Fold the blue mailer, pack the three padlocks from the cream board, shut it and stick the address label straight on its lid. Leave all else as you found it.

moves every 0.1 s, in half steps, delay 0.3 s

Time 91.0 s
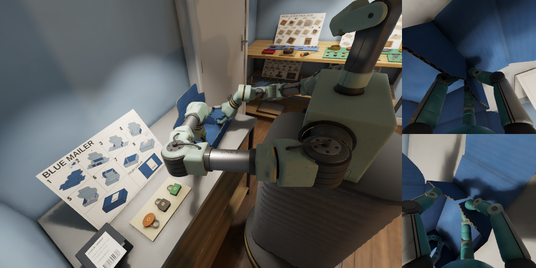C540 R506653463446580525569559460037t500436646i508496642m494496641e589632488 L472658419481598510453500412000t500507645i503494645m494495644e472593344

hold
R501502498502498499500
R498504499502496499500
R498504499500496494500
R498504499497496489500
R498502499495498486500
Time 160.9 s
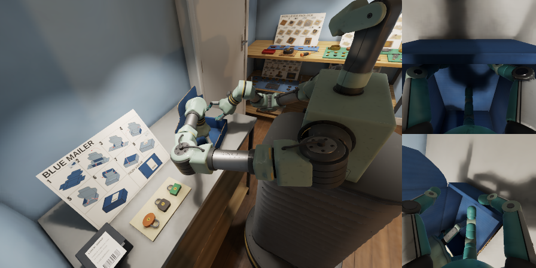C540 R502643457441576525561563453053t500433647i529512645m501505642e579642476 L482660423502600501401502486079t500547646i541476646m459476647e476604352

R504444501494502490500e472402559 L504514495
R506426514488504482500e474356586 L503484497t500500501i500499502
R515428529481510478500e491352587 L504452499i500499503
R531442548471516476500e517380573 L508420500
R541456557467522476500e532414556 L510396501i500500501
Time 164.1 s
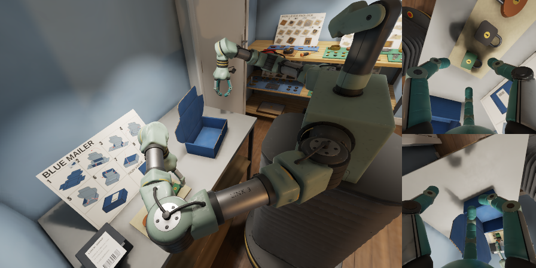C540 R511622485486598488514490402054t500430647i528512645m501505642e584593499 L451642360500600500413500451079t500548647i541476646m459476647e475590293

hold
L504526499t500497500i498501500m502502500
L504554499t500495500i496503500m504503500
L505572497t500495500
L503568497t500499500i499501500m501500500
L502558499t500493499i492505499m509505499
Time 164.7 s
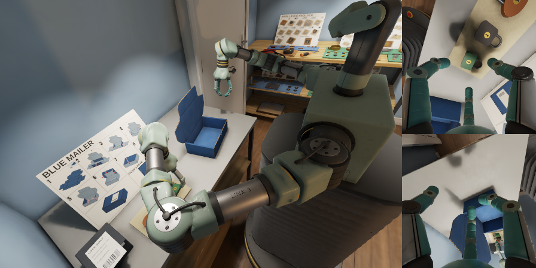C540 R512622485486598488514490402054t500430647i528512645m501505642e584593499 L451644360500600500413500451078t500546647i541476646m460477647e475590293

L502546499t500499500i498501500m501501500
L502530499t500494499i493504499m507504499
L502514499t500502500i502499500m497498500
hold
Li503498501
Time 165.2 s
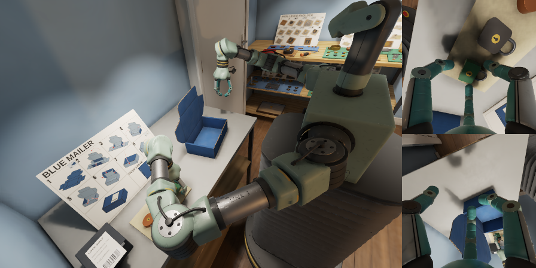C540 R512622485486598488514490402054t500430647i528512645m501505642e584593499 L452657359500600500413500451064t500540647i535480646m466481646e475597293

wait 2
Lt500495500i496502500m504502500
hold
Lt500495500i496503500
Lt500495500i496503500m504502500
Lt500495500i496503500m504502500
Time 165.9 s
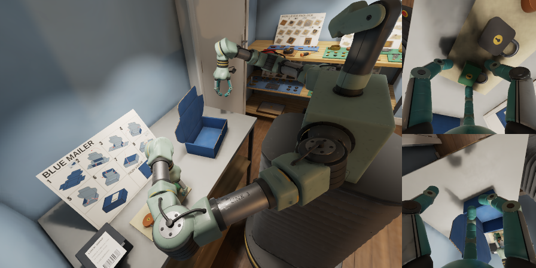C540 R512622485486598488514490402054t500430647i528512645m501505642e584593499 L452658359500600500413500451067t500541647i536479647m464479646e476599293

Lt500495500i496502500m504503500
Lt500495500i495502500m499500500
Lt500501500i496502500m499500500
Lt500501500i496502500
Li496503500
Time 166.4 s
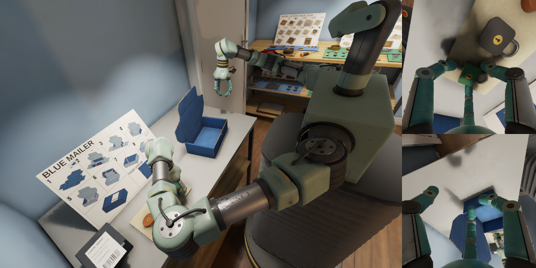C540 R512622485486598488514490402054t500430647i528512645m501505642e584593499 L452658359500600500413500451053t500533647i530483647m469482647e476599293

Li496502500
Li496502500
Li496502500
Li496502500
Li496503500
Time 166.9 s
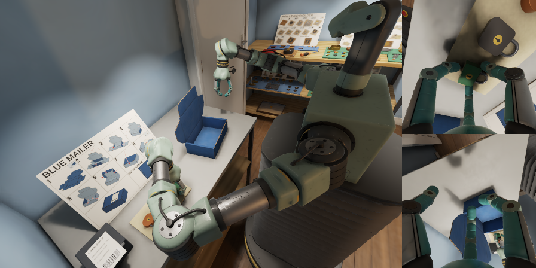C540 R512622485486598488514490402054t500430647i528512645m501505642e584593499 L452658359500600500413500451050t500534647i523487647m468481647e476599293

Li496503500
Li496503500
Lt500497499i497502498m503502499
Lt500490497i489506495m512507497
Lt500484495i482510490m519511494
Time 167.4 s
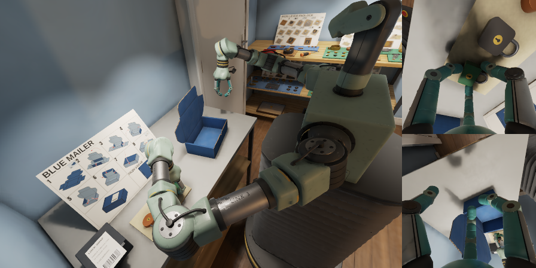C540 R512622485486598488514490402054t500430647i528512645m501505642e584593499 L452658359500600500413500451046t500534647i519490647m468481647e476599293

L502482501t500483494i480511489m521512492
L502456501i481511489
L513432514502494501500
L532418536502484501500i482511489
L553418562500472500500
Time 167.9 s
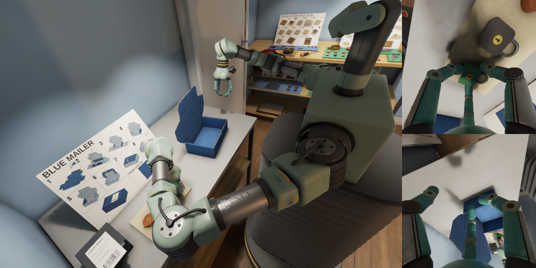C540 R512622485486598488514490402054t500430647i528512645m501505642e584593499 L452657359500600500413500451041t500532646i516490646m470482646e476598293

L571424583500464500500
L581432597498458499500
L586438604500456500500
L583446612500458500500
L579456619500464500500
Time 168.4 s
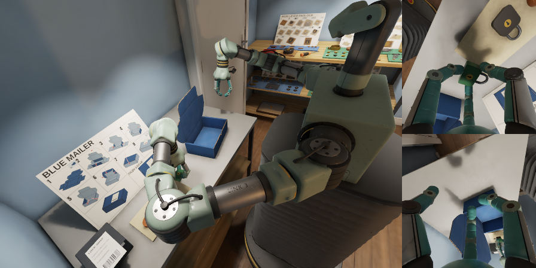C540 R512622485486598488514490402054t500430647i528512645m501505642e584593499 L459643369500600500421500438041t500532646i516490646m470482646e473590298

L572470625500470500500e495466633
R502496499 L564482631501476498500e501482639
L557492634500480500500
L554496637500482500500
L554498637502484501500
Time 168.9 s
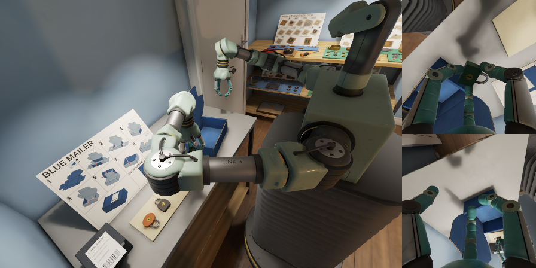C540 R512622485486598488514490402054t500430647i528512645m501505642e584593499 L475634392500600500440500420041t500532646i516490646m470482646e470578320

L553498639502484501500
L554498637502484501500
L554498637502484501500i483511490m519513492
L551502634502484501500
L546512627502486501500
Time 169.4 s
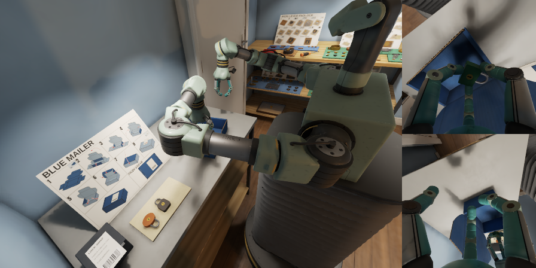C540 R512622485486598487514490402054t500430647i528512645m501505642e585593499 L486634423500600499451499413041t500532646i516490646m470482646e476575354

L536530605502488501500
L522556570
L506574539
L496588515
L491584504
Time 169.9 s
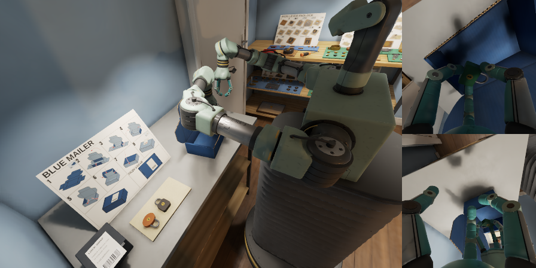C540 R512622485486598487514489402054t500430647i528512645m501505642e585592499 L494637446500600499459499409041t500532646i516490646m470483646e486576374

L494574500
L496558499
L501546498
L501532496
hold
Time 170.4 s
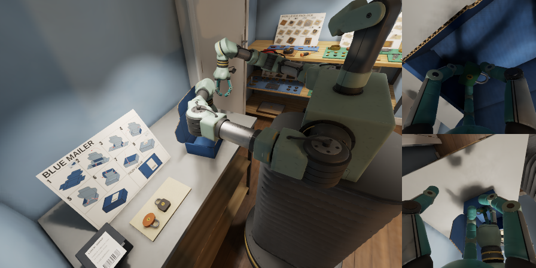C540 R512622485486598487514490402054t500430647i528512645m501505642e584592499 L493655450500600500460500409041t500532646i516490646m470483646e489590380

hold
hold
hold
Li484512490
hold
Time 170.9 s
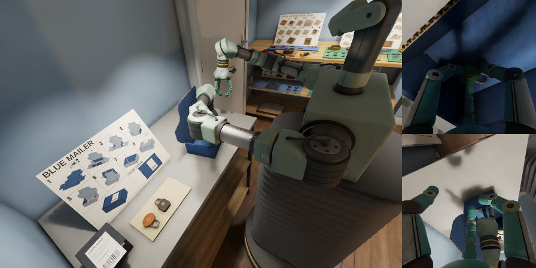C540 R512622485486598487514489402054t500430647i528512645m501505642e585592499 L493660450500600500459500409041t500532646i516490646m470483646e490593379

L499496496
hold
L500496494
hold
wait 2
L501494498t500487496i488508494m515509495
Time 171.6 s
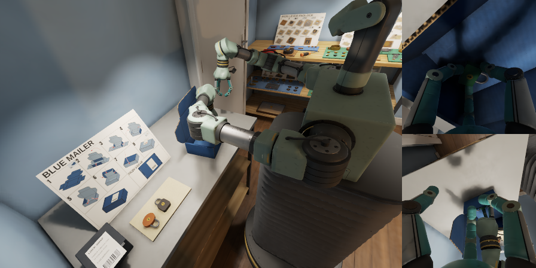C540 R512622485486598487514489402054t500430647i528512645m501505642e584592499 L493660450500600500459500409041t500532646i516491646m470483646e489593379

L501490498t500496499i496503498m505503499
L501484496t500501500i501500500m499500500
L503474497t500502500i502499500m498499500
L505450495t500503500i502499500m497499500
L508426494t500504500i503498500m497498500
L510406492t500509500i516491500m492496500
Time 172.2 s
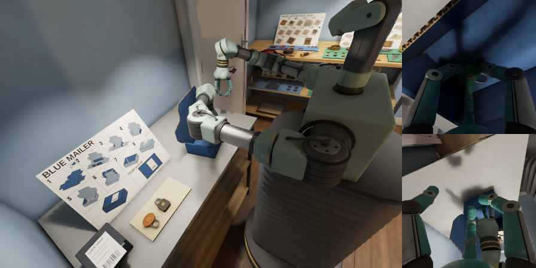C540 R512622485486598487514489402054t500430647i528512645m501505642e584592499 L493658450500600500459500409044t500533647i518490646m469482646e489592379

L509400490t500506500i517490500m494497500
L504400476500502500500m498499500
L498408456500504500500t500501500
L482432422500510500500
L469460392500516500500
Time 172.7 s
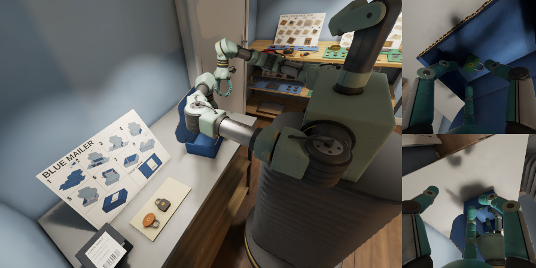C540 R512622485486598487514489402054t500430647i528512645m501505642e584592499 L494643449500600500459500409065t500541647i532482647m462478646e488583378

L459482371500520500500
L455494359498520499500e440510372
L454498357498520499500e447518374
L456500357498520499500
L455498359498522499500
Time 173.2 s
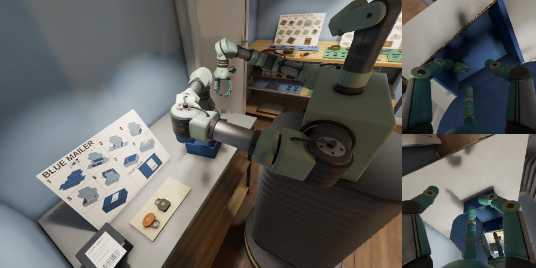C540 R512622485486598487514489402054t500430647i528512645m501505642e584592499 L489633432499600501452500412068t500542647i536479646m464479646e480574364

L455498359498522499500
L454498359499522498500
L451500360500522500500
L444504364500524500500
L439508367500526500500
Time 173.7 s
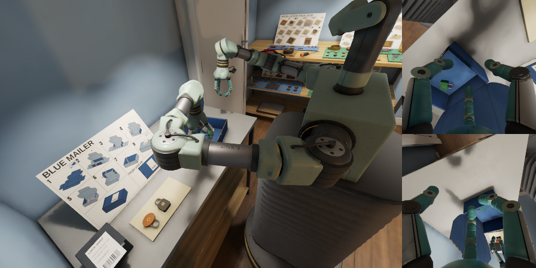C540 R512622485486598487514489402054t500430647i528512645m501505642e585592499 L480633404500600500439500420068t500542647i536479646m464479646e471577337

L429512373498528499500
L424516378498530499500
L418520382498532499500
L416520384499532502500
Re495502496 L413522385499532502500e524542421
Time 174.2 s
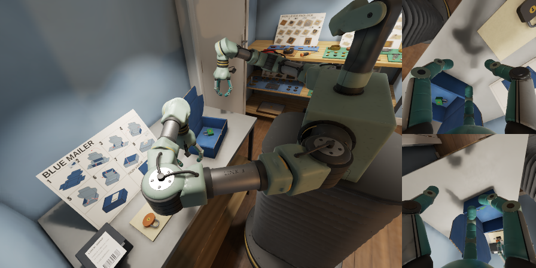C540 R512622485486598487514490402054t500430647i528512645m501505642e585593499 L468635377500600501426501432068t500542647i536479646m464479646e471581309

L413522385499532502500
L413522385500532500500
L418520391500532500500
L441514420
L469506454499514502500
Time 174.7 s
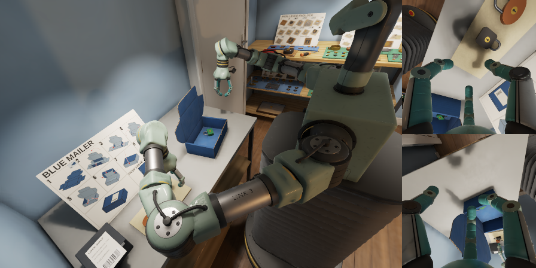C540 R512622485486598488514490402054t500430647i528512645m501505642e585592499 L450640355500600500413500450068t500542647i536479646m464479646e476588291

L490500483
hold
hold
hold
L502526501
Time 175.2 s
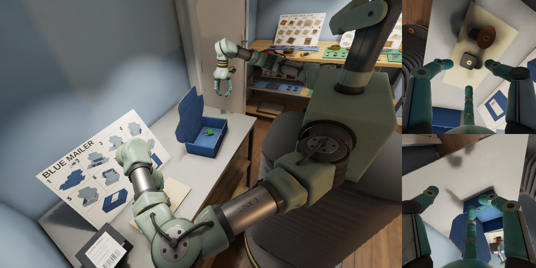C540 R512622485486598488514490402054t500430647i528512645m501505642e584593499 L441642342500600501408501461068t500542647i536479646m464479646e479592283

L501554502
L501572504
L501568502
L501558502
L504546501
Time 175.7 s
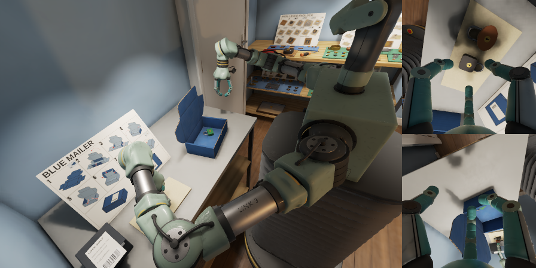C540 R512622485486598488514490402054t500430647i528512645m501505642e584593499 L441647342500600500408500461068t500542647i536479646m464479646e479593283

L504530501
hold
hold
hold
hold
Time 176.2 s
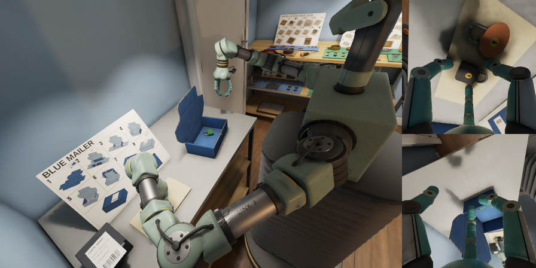C540 R512622485486598488514490402054t500430647i528512645m501505642e584593499 L441658343500600500408500461068t500542647i536479646m464479646e480599283

hold
hold
L504496501
hold
L503496503
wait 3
Lt500496500i496502500m503502500
Lt500495500m504502500
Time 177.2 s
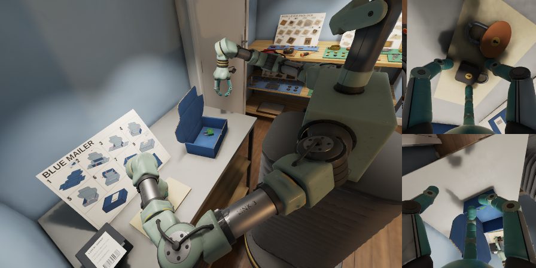C540 R512622485486598488514490402054t500430647i528512645m501505642e584593499 L441658343500600500408500461068t500542647i536479646m464479646e480600284

Lt500495500i496502500m504502500
Lt500495500i496502500m504502500
Lt500495500i496502500m504503500
Lt500495500i496502500m504503500
Lt500495500i496502500m504503500
Lt500495500i496502500m504502500
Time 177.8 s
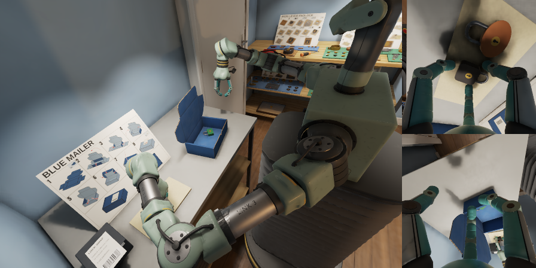C540 R512622485486598488514490402054t500430647i528512645m501505642e584593499 L441658343500600500408500461057t500536647i532482646m468481647e480600284

Lt500495500i496502500m504502500
Lt500495500i496502500m504502500
Lt500499500i499501500m501501500
Lt500493497i492505497m509505497
Lt500487495i484510493m517510493
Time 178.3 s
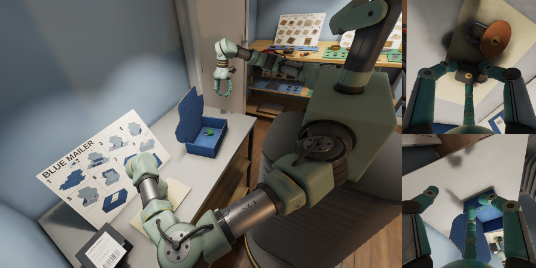C540 R512622485486598488514490402054t500430647i528512645m501505642e584593499 L441658343500600500408500461045t500529647i527484647m473484647e480600284

Lt500483493i479512490m521512490
L502492499
L504470499
L507444504
L524428527500502500500
L544424553500504500500
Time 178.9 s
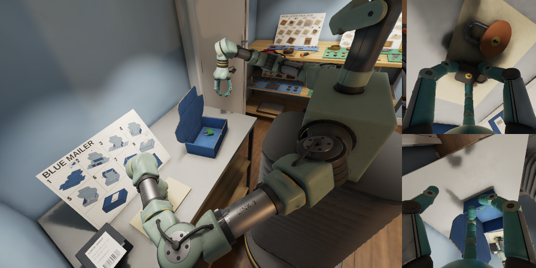C540 R512622485486598488514490402054t500430647i528512645m501505642e584593499 L441658343500600500408500461042t500528646i525485646m474485646e480599284

L565434582498508499500
L576444600498510499500
L584452610498510499500
L587454613500510500500
L589456613500510500500
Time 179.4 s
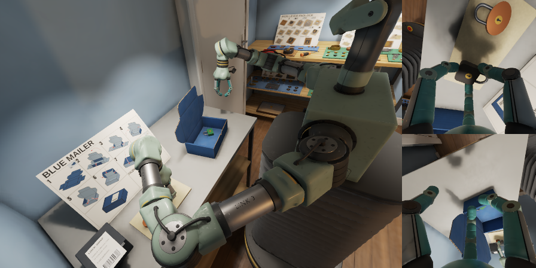C540 R512622485486598488514490402054t500430647i528512645m501505642e584592499 L447646352500600500407500464042t500528646i525485646m474485646e478594286

L589458613500512500500
L584462616500512500500
L579466619500512500500
L572474625500510500500
L564484631502510501500m519513491
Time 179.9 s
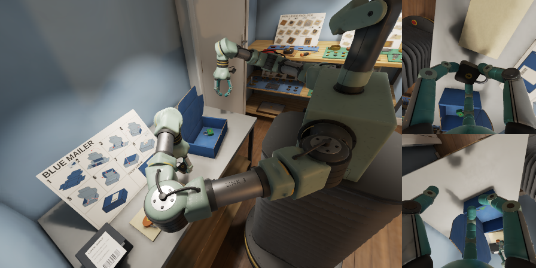C540 R512622485486598488514490402054t500430647i528512645m501505642e584592499 L466637377500600500404500472042t500528646i525485646m474485646e471587307

L556492636502510499500
L552498636502510499500e514510647
L547508633500510500500
L540520621500510500500
L527544590
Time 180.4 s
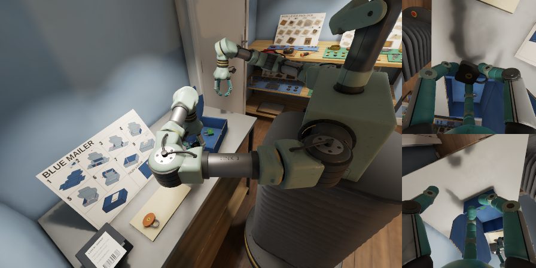C540 R512622485486598488514490402054t500430647i528512645m501505642e585592499 L478634403500600500402500479042t500528646i525485646m474485646e470583334

L514566556502504501500
L501582527
L494588509
L493578502
L496566499
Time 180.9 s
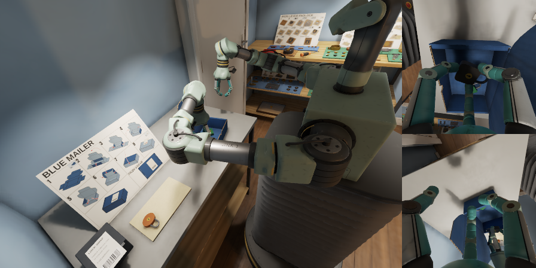C540 R512622485486598487514489402054t500430647i528512645m501505642e585592499 L483642421500600499401500483042t500528646i525485646m474485646e474588350

L498550499
L501540498
L501524498
hold
hold
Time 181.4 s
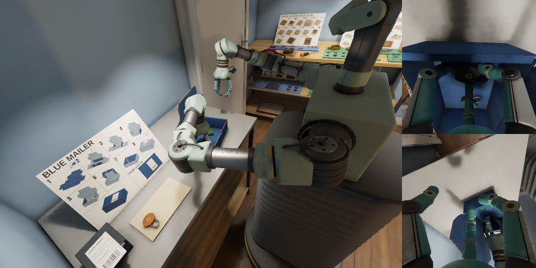C540 R512622485486598487514489402054t500430647i528512645m501505642e585592499 L482657422500600500401500483042t500528646i525485646m474485646e476600351

hold
hold
hold
hold
L500496494
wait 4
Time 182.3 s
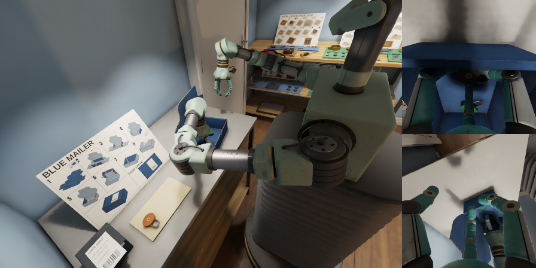C540 R512622485486598487514489402054t500430647i528512645m501505642e585593499 L482659422500600500401500483042t500528646i525485646m474485646e476603351

Lt500492497i490505496m510507496
L501492498t500501500i499500500m501500500
L501486498t500502500i501499500m499499500
L503474497t500502500i502499500m498499500
L505450495t500503500i503498500m497498500
L508426494t500508500i507496500m493496500
L508408494t500511500i509495500m492495500
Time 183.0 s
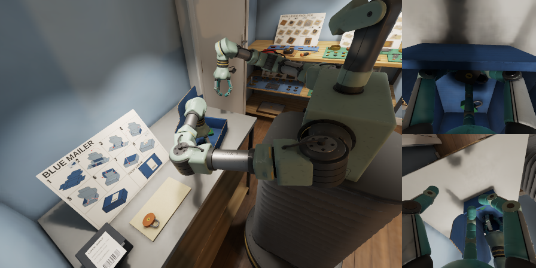C540 R512622485486598487514489402054t500430647i528512645m501505642e585593499 L481659421500600500401500483046t500530646i526485646m472484647e476602351

L508400492
L506400479500504500500e492436490
L499406458500506500500
L488432424500514500500
L474460391500520500500
